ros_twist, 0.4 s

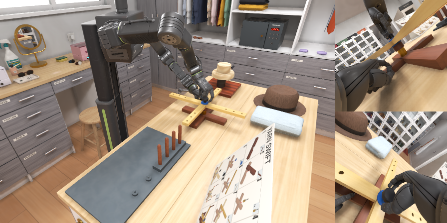R 520 -134 116, -1 0 -100, 85 -52 -1, 41, tips 12 12 105, 20 66 105, 5 66 106, -8 34 49, -19 35 44. L 506 -28 -2, 29 -41 -86, -69 54 -49, 0, tips 28 -66 79, 24 -92 102, 4 -33 54, -8 -32 49, -18 -32 46. Base. Camera 499 -1090 629, -16 83 -54, 98 18 -1

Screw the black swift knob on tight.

right_twist: {linear: {x: -0.003, y: -0.003, z: 0.002}, angular: {x: 0.01, y: 0.00, z: 1.85}}
right_gripper: {position: 0.043}
right_thumb: {thumb_x: 0.000, thumb_y: 0.000, thumb_z: 0.000}
right_index: {index_x: 0.000, index_y: 0.000, index_z: 0.000}
right_middle: {middle_x: 0.000, middle_y: 0.000, middle_z: 0.000}
right_ring: {ring_x: 0.000, ring_y: 0.000, ring_z: 0.006}
right_little: {little_x: 0.001, little_y: -0.002, little_z: 0.008}
left_twist: {linear: {x: 0.000, y: -0.001, z: 0.000}, angular: {x: 0.00, y: 0.00, z: 0.00}}
left_gripper: {position: 0.000}
left_thumb: {thumb_x: 0.000, thumb_y: 0.000, thumb_z: 0.000}
left_index: {index_x: 0.000, index_y: 0.003, index_z: 0.000}
left_middle: {middle_x: 0.000, middle_y: 0.000, middle_z: 0.000}
left_ring: {ring_x: 0.000, ring_y: 0.000, ring_z: 0.000}
left_little: {little_x: 0.000, little_y: 0.000, little_z: 0.000}
cmd_vel: {linear: {x: 0.000, y: 0.000}, angular: {z: 0.000}}
